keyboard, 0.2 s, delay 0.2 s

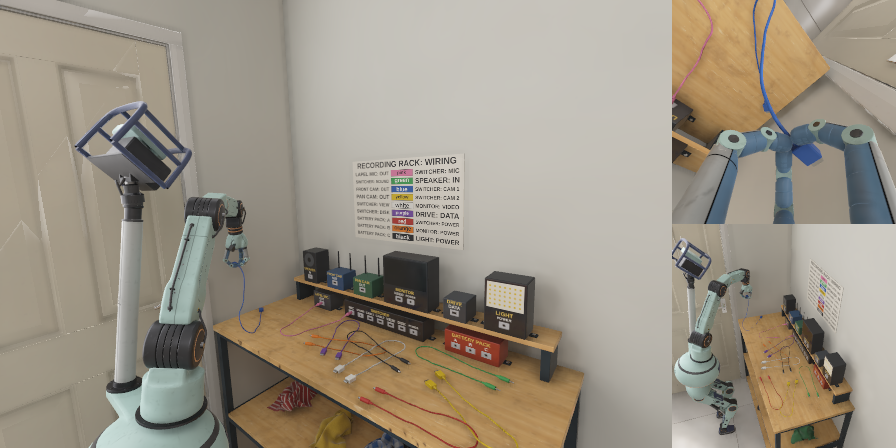R -431 377 1403, -2 99 14, -90 -8 43, 4, tips 0 1 132, 15 8 133, -11 6 131. Base. Camera 628, -1 15 99, 100 5 0

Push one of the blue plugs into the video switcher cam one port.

> d49 f21 s19 e10 j1 x4
